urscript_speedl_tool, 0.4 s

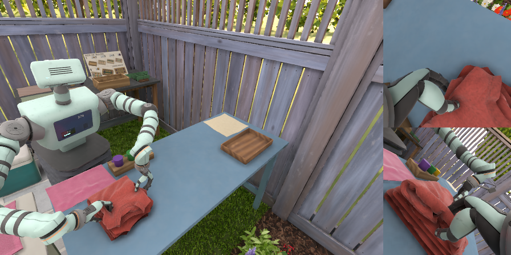R -321 711 458, 19 94 29, 52 -34 78, 33, tips 13 17 104, 18 62 105, 4 63 105. L -204 711 583, -45 78 -44, -56 -63 -54, 32, tips 13 -17 104, 18 -62 105, 4 -62 105. Base. Camera 775, 2 53 85, 100 -4 0

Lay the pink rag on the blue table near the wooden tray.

speedl(in_tool([0.001, -0.010, -0.005, 0.00, 0.00, 0.00]), a=5) # right
rq_move(155) # right
set_thumb([0.000, 0.000, 0.000]) # right
set_index([0.000, -0.003, 0.000]) # right
set_middle([0.000, -0.005, -0.001]) # right
speedl(in_tool([-0.002, -0.009, -0.008, 0.02, -0.02, 0.02]), a=5) # left
rq_move(155) # left
set_thumb([0.000, 0.000, 0.000]) # left
set_index([0.000, 0.002, 0.000]) # left
set_middle([-0.001, 0.003, 0.001]) # left
set_base([0.000, 0.000, 0.000])
